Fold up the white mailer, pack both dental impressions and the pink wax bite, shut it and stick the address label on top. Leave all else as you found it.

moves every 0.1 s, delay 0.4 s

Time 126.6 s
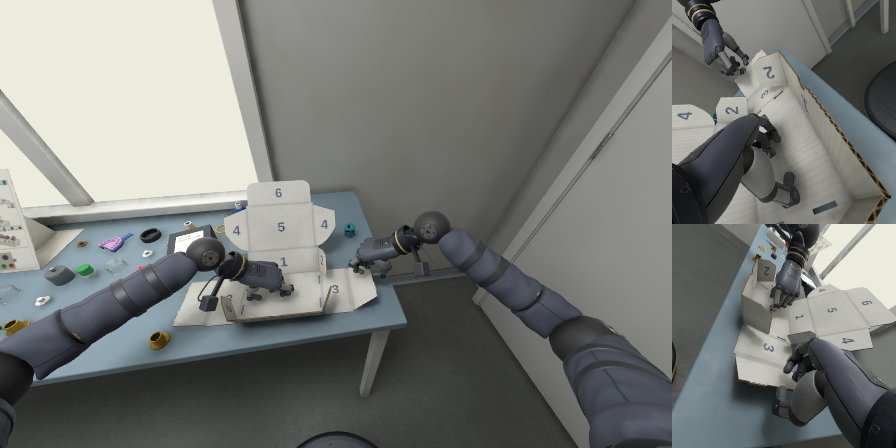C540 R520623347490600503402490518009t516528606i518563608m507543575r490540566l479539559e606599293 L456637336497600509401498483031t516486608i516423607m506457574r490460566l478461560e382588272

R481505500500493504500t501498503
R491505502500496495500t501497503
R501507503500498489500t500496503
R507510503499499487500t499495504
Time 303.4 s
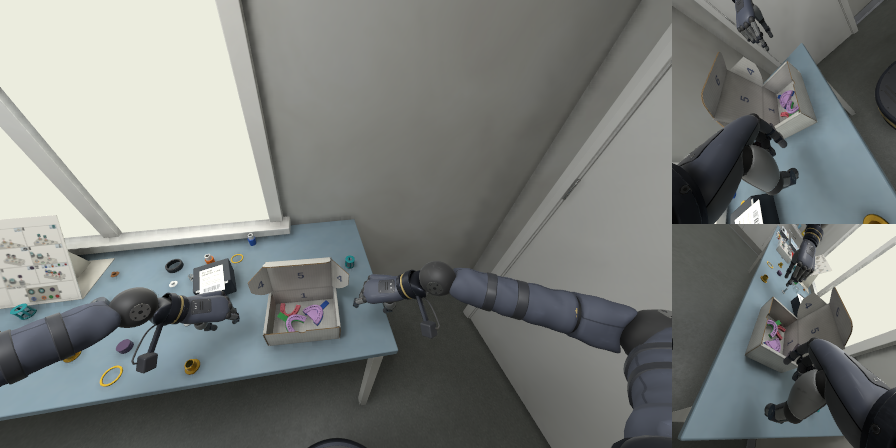C540 R525644334490598518401487511045t516506624i515587626m506543574r490540566l479539560e621584287 L426648322491598519407499463024t515480624i515427625m507456574r490459565l479461559e366569245

R486487516498496518500 L498499503500501499500
R484487523498496518500e482524506 L491497519499503495500
R483488527498497517500 L485493537497505489500
R481488532498497517500 L484491546497507485500
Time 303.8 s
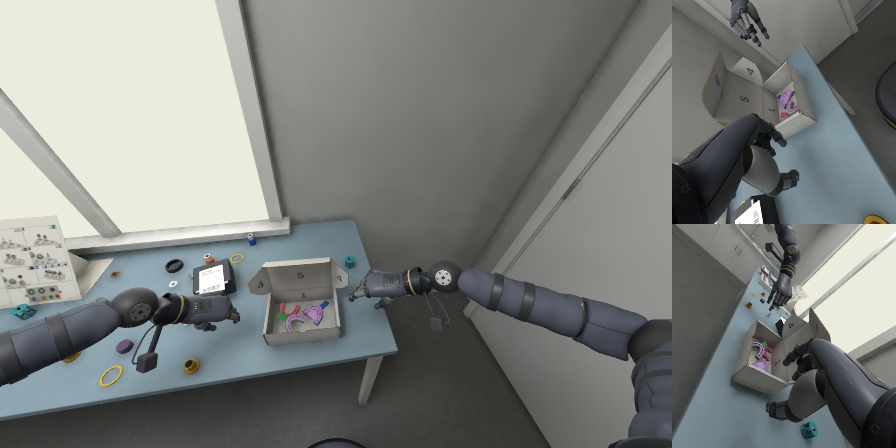C540 R520638335465592514407463507041t516509624i515585626m506543574r490540566l479539560e622585283 L426648322491598519407499463025t515481624i515426625m507456574r490459565l479461559e366569245

R480489535498496517500 L489490545498507483500
R480488536498496517500 L502490537498507483500
R480488535498497516500 L515489528498508483500
R484492521499504510500e478510509 L526490521497508483500
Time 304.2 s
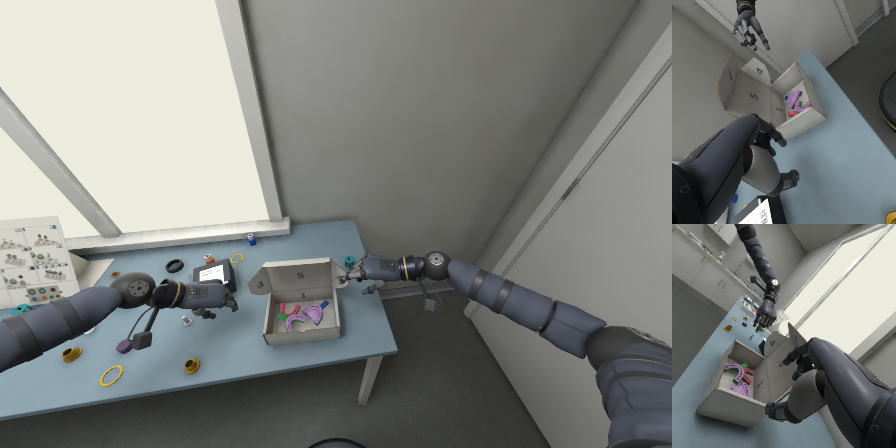C540 R512632344442581509419441504042t516507624i515586626m506543574r490540566l479539560e615595286 L422646332502599517406508468025t515481624i515426625m507456574r490459565l479461559e368571250

R487497503500513502500i500501500e505504492 L533491516497507484500
R490501491500517496500 L531494505498505489500
R490500489499517495500 L524497492
R488499489499514495500 L517499487i500497500
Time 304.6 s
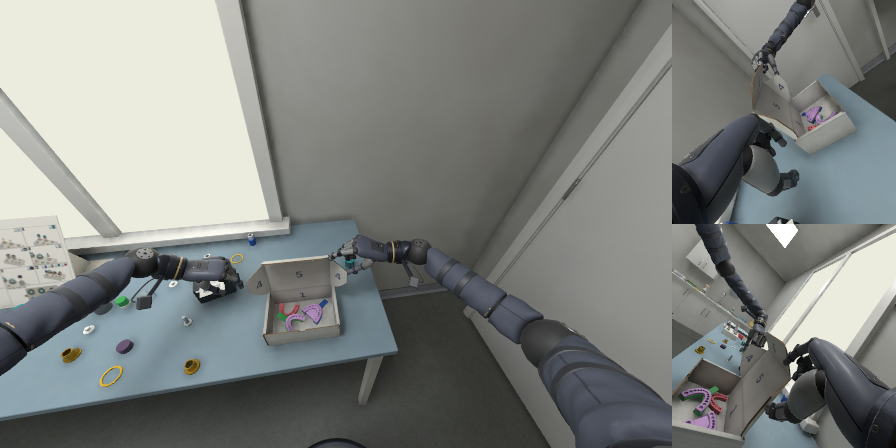C540 R502627359424564505436423504042t515507624i515586626m506543574r490540566l479539560e597606293 L427641347532594511408534479025t515481624i515426625m507456574r490459565l479461559e378582265

R487500491499511494500i499503499 L514500489i499496500
R487501494498506494500i500501500 L513501492
R489501495498501495500 L513501495i499496500
R492503493499495497500 L512501495
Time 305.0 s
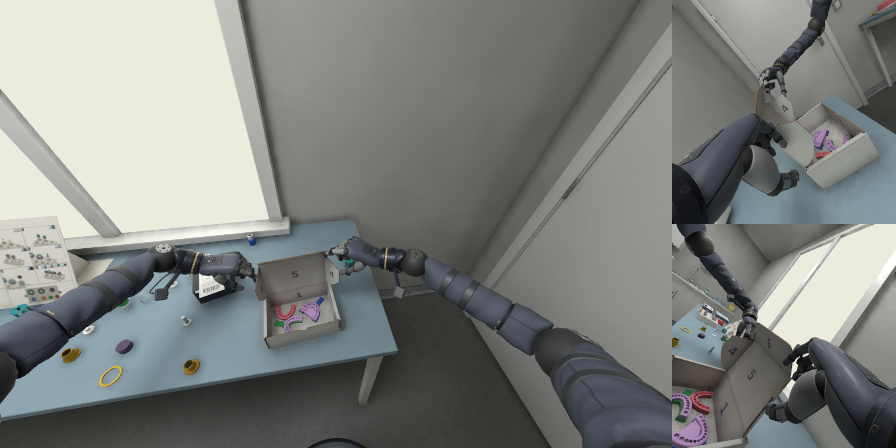C540 R498627357430568519434427519043t515507624i515586626m506543574r490540566l479539560e602605289 L437639347542591507411543483024t515481624i515428625m507456574r490459566l479461559e380585269

R495505488499490500500 L511502494
R498508485500486502500 L507506490i500496501
R502509484501483504500e491515494 L503509487
R503509483501482505500e490513497 L502511486
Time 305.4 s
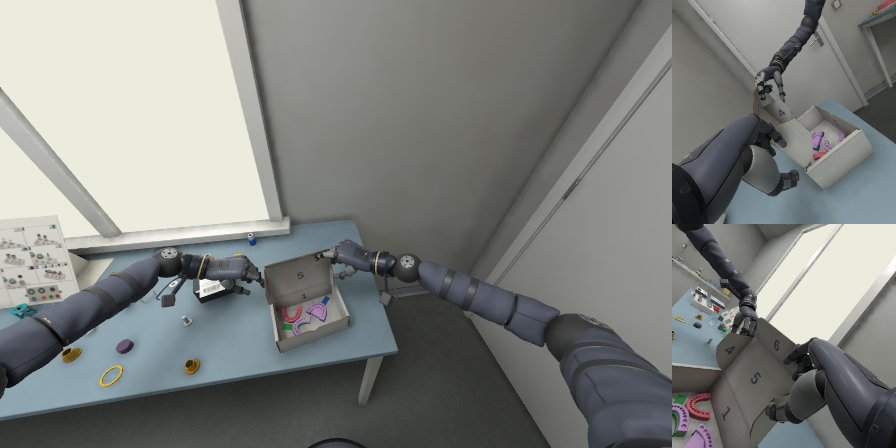C540 R494627354437574522430433524044t515506624i515587625m506543574r490540566l479539560e605599292 L442639344542591508411542482025t515481624i515427625m507456574r490459566l479461559e380585267

R504509484500482504500 L502512486i501501500
R503510485500482503500 L501512487e497501493
R502511486500483502500 L500512488i500501500e497500494
R501512487500484501500 L501512490i500501500
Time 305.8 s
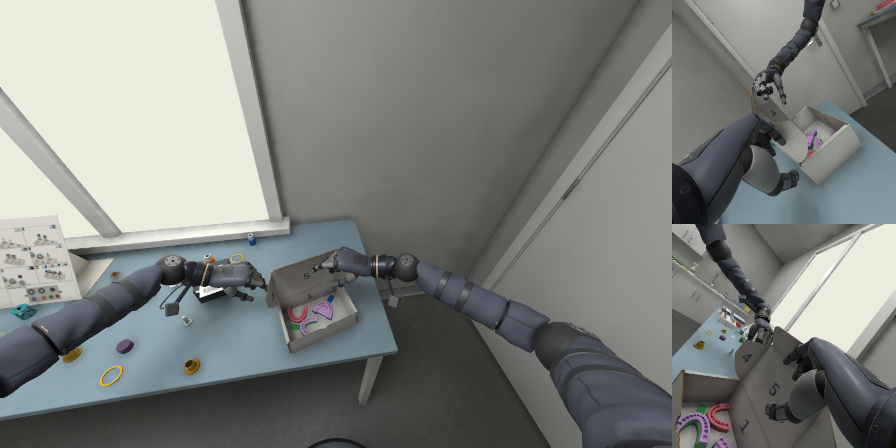C540 R494631347431572508429430509043t515507624i515587626m506543574r490540566l479539560e602604291 L445642340542591508411542482027t515481624i515423626m507456574r490459566l479461559e379586265

R502512489500485500500 L501512492
R502511491500486498500 L500511493i500501499
R501511492500487498500 L500510494
R500511492501488498500 L500511495
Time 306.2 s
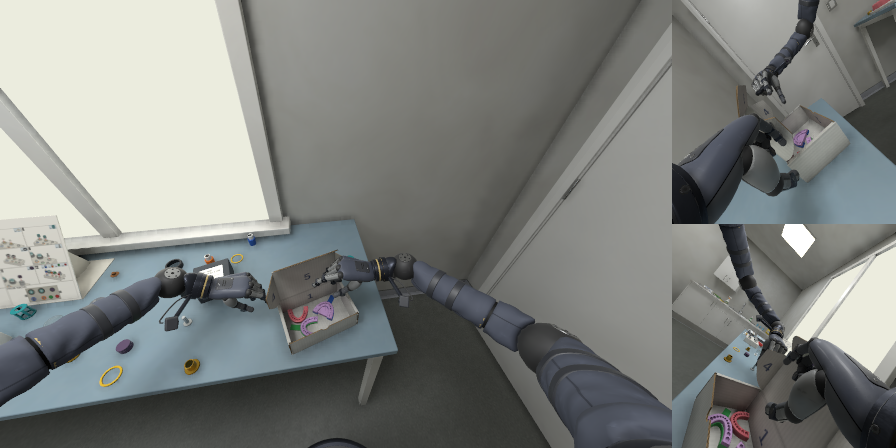C540 R495635340428569490432427491043t515507624i515587626m506543574r490540566l479539560e597607292 L446647334542591508411542482027t515482624i515424626m507456574r490459566l479461559e377587261

R500511493501489498500 L500510496
R500508496500493498500 L500507497
hold
hold
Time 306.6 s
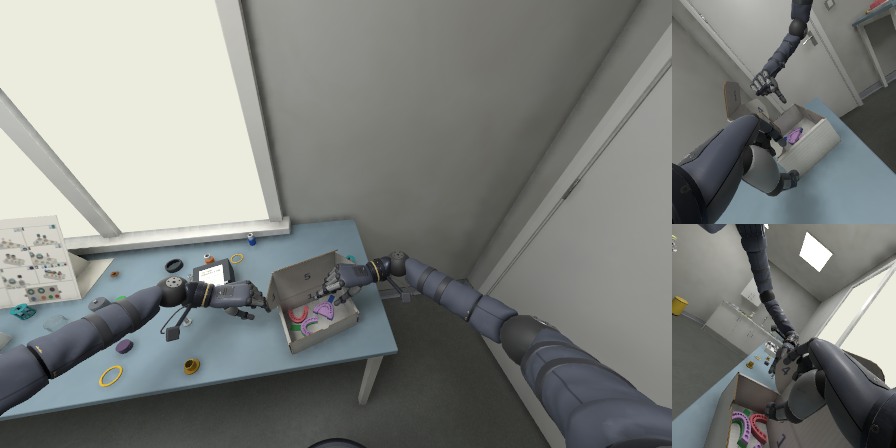C540 R495640336432570476434428477043t515507624i515587626m506543574r490540566l479539560e591607296 L446652331542591508411542482026t515482624i515426625m507456574r490459566l479461559e377589259

Li500500501
hold
hold
R500499499
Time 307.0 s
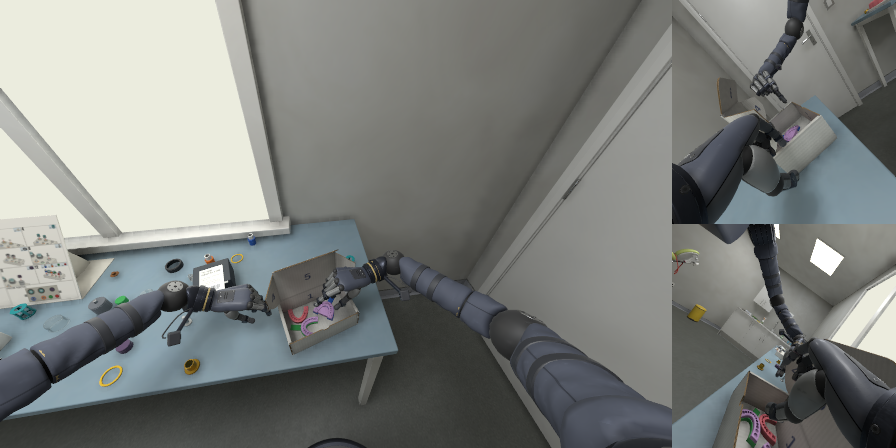C540 R496642334436571471435430472043t515507624i515587626m506543574r490540566l479539560e587607298 L446654331542591508411542482026t515482624i515425625m507456574r490459566l479461559e378590259

L501499501
R501500499
hold
hold
Li500499499
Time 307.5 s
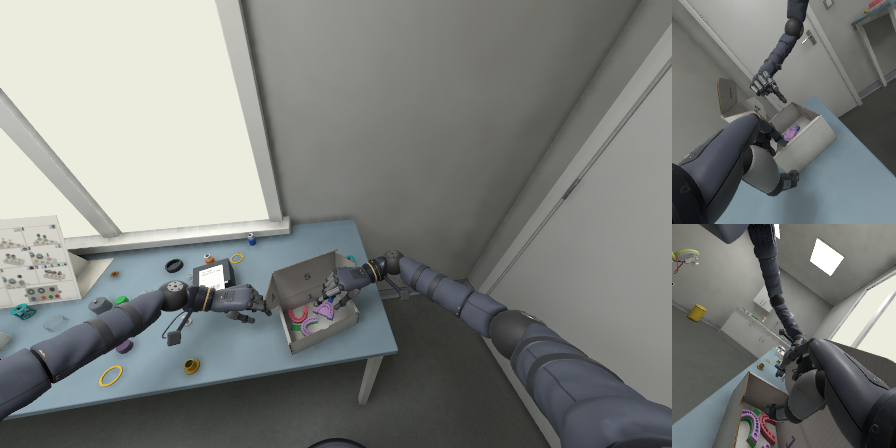C540 R495642334436571471435430472043t515507624i515587626m506543574r490540566l479539560e587607298 L446654331542591508411542482026t515482624i515425626m507456574r490459566l479461559e378590259

R507499501 L494497498
R525497503e515493497 L479488494i499499499
R541496506e522489496 L469477494
R547495511 L472466501
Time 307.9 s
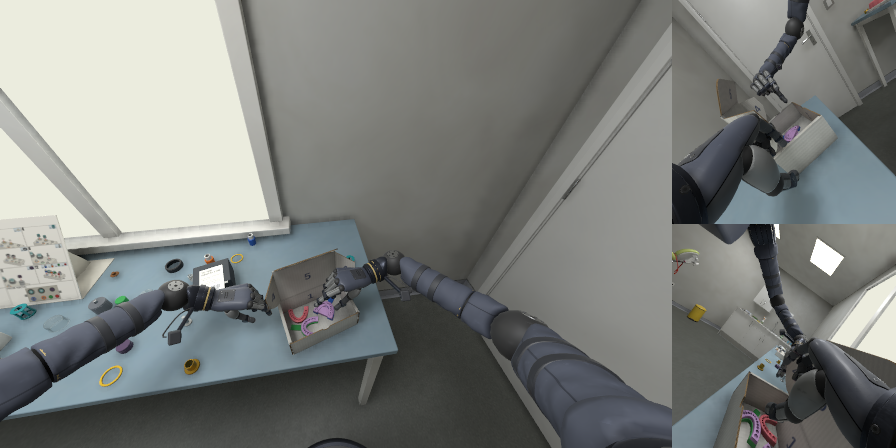C540 R496642334436571471435430472043t515507624i515587626m506543574r490540566l479539560e588607298 L446654331542591508411542482026t515482624i515426626m507456574r490459566l479461559e378590259

R546495516 L482465506i501500501
R544496521 L492480505
R541495523
R533492525 L500500501i500501500
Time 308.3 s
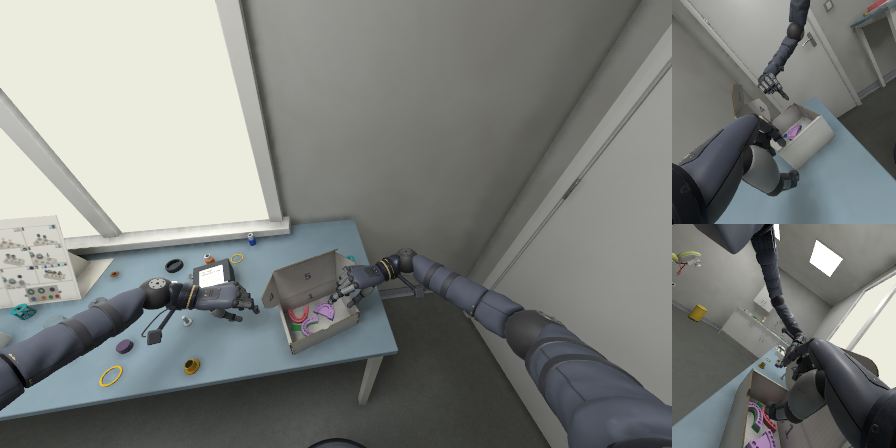C540 R510641337436571472435430472043t515507624i515587626m506543574r490540566l479539560e595604297 L436645330542591508411542482026t515482624i514425625m507456574r490459566l479461559e373584255

R522488528
R507483534e475481528
R497482533
R495489520
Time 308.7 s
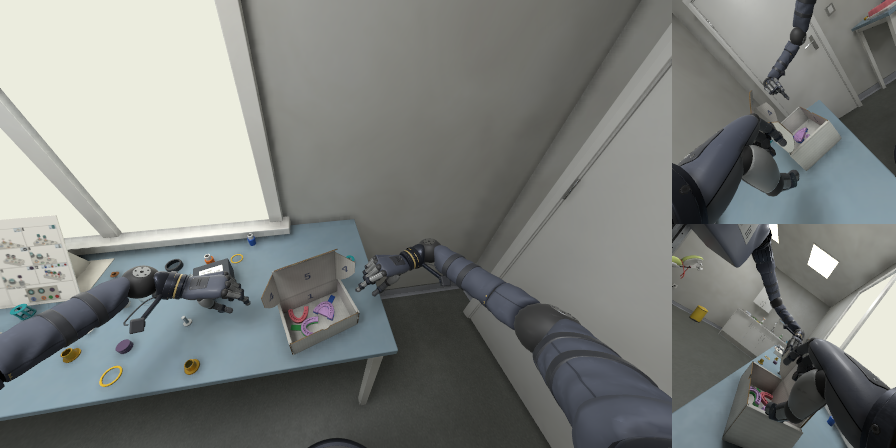C540 R525639345435571472435429472043t515507624i515587626m506543574r490540566l479539560e596601298 L434640331542591508411542482026t515482624i515425626m507456574r490459566l479461559e372582254

hold
hold
hold
hold
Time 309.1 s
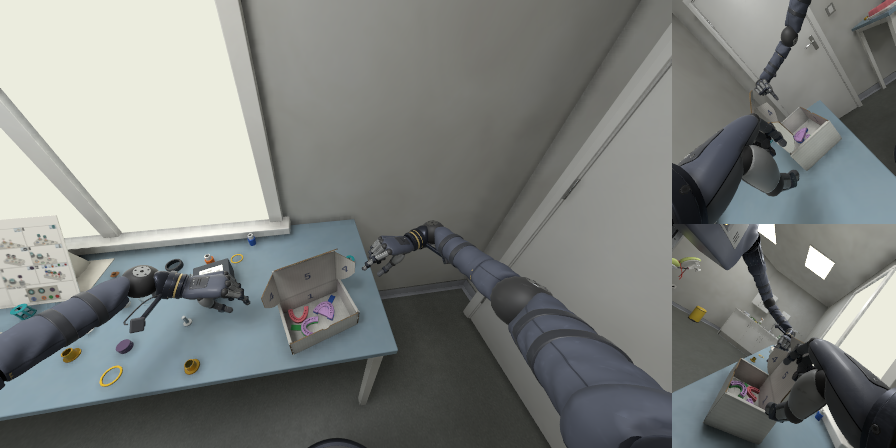C540 R528632358435571471435429472043t515507624i515587626m506543574r490540566l479539560e587594308 L434640331542591508411542482026t515482624i515425626m507456574r490459566l479461559e373582254

hold
L499501500
R500500500
hold
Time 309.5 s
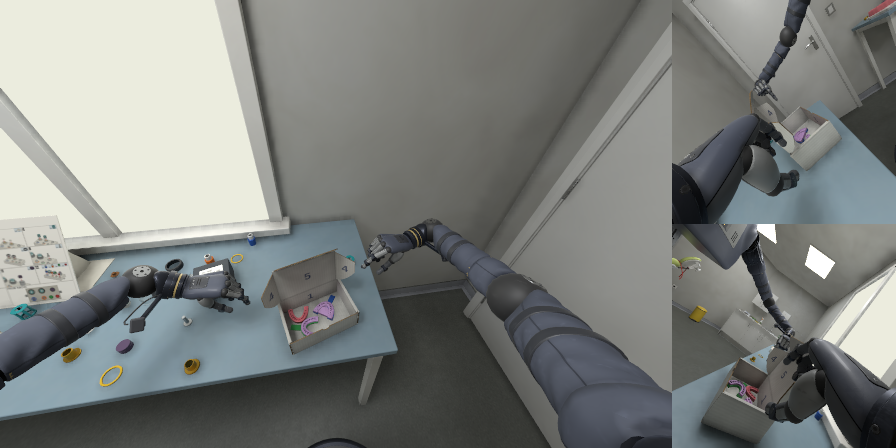C540 R528632358436571471435430472043t515507624i515587626m506543574r490540566l479539560e585593310 L434640331542591508411542482026t515482624i515425626m507456574r490459566l479461559e372582255

R500500500 L500500500
hold
R501500500
R514500493
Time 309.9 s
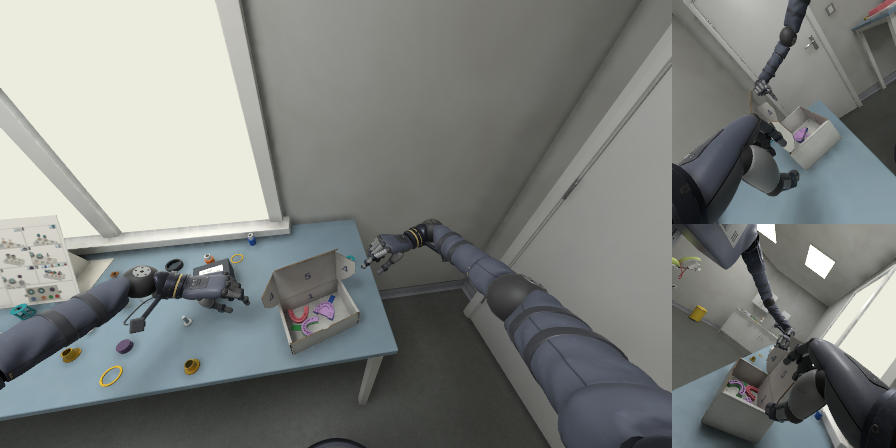C540 R528632358436571471435430472043t515507624i515587626m506543574r490540566l479539560e585593309 L434640331542591508411542482026t515482624i515425626m507456574r490459566l479461559e373582254

R532500484
R543500478
R544499477
R529499484
R511500494
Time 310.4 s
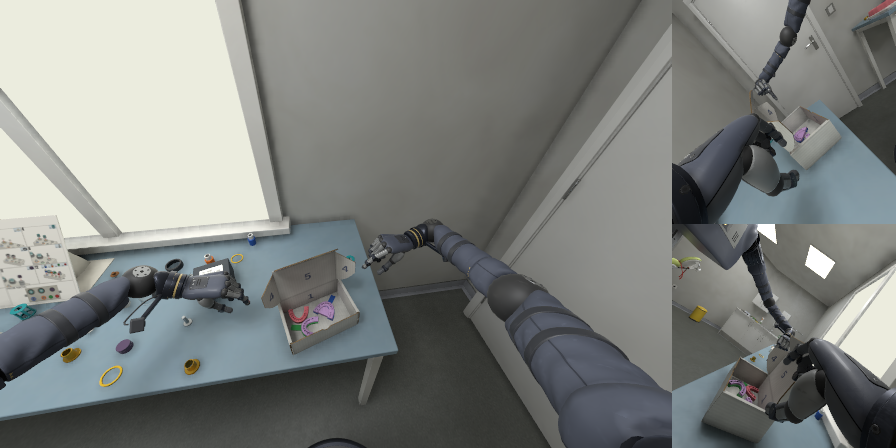C540 R530632357436571471435430472043t515507624i515587626m506543574r490540566l479539560e587593308 L434640331542591508411542482026t515482624i515425626m507456574r490459566l479461559e373582254

hold
hold
hold
hold
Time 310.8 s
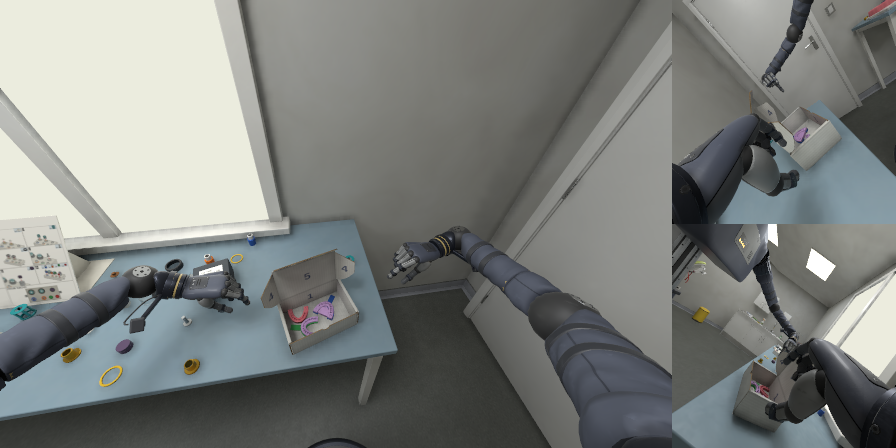C540 R546632350436571472435430472043t515507624i515587626m506543574r490540566l479539560e600594300 L433640331542591508411542482026t515482624i515425626m507456574r490459566l479461559e372582255

R501499499
R501499499
hold
hold
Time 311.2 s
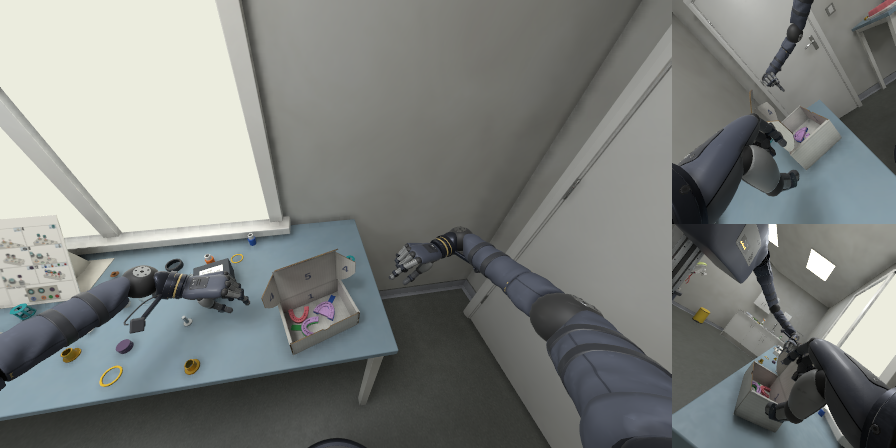C540 R547632349436571471435430472043t515507624i515587626m506543574r490540566l479539560e601594300 L434640331542591508411542482026t515482624i515425626m507456574r490459566l479461559e373582254

hold
B500500503
B500500515
B500500533
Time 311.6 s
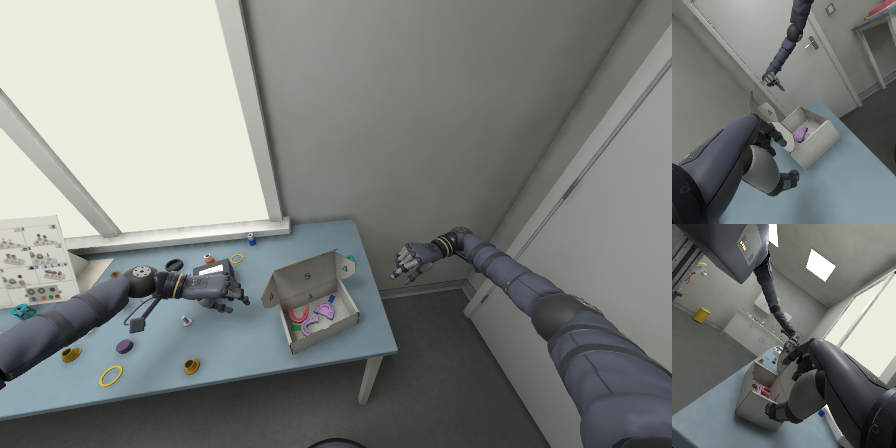C540 R547632349436571471435430472043t515507624i515587626m506543574r490540566l479539560e601594300 L434640331542591508411542482026t515482624i515425626m507456574r490459566l479461559e373582255

R498499500 L498500499 B500500547
B500500549
B500500538
B500500518
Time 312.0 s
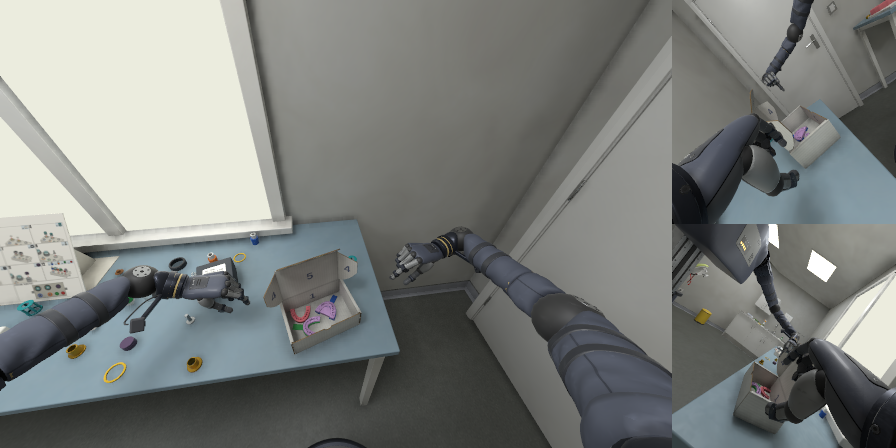C540 R547632349435571471435429472043t515507624i515587626m506543574r490540566l479539560e601594299 L433640331541591508411542482026t515482624i515425626m507456574r490459566l479461559e372582254

R504501499 L504499501
R504501500
hold
hold
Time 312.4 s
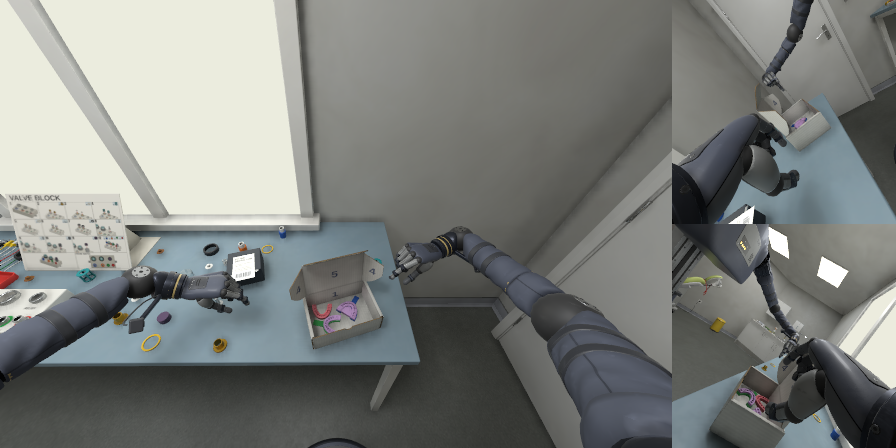C540 R547632349436571471435430471043t515507624i515587626m506543574r490540566l479539560e603594299 L434640331542590508411543482026t515482624i515425626m507456574r490459566l479461559e374582255

hold
hold
hold
hold
